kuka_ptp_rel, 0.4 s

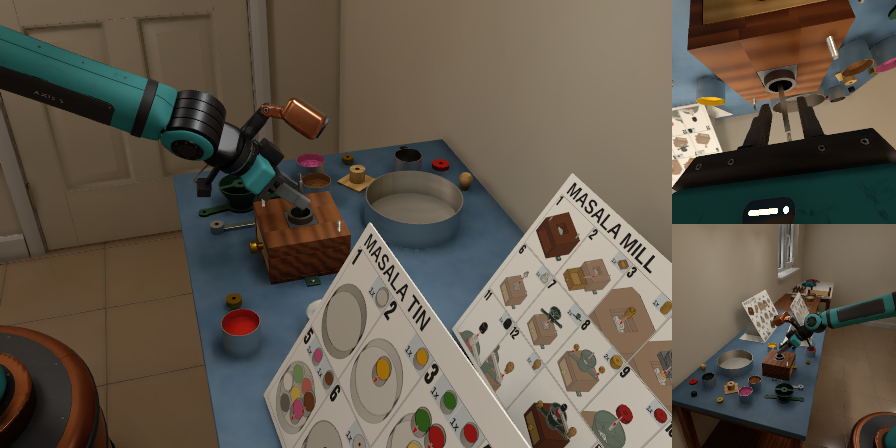R joints 19 -6 120 29 25 -38, 697 -167 128, 70 -2 -71, 4 100 1, 36. Camera 364 -1056 747, 34 74 -58, 91 -41 1

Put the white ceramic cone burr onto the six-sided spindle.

PTP_REL {A1 1.35, A2 -3.56, A3 0.23, A4 -5.15, A5 2.49, A6 5.76}
GRIP(39.7)
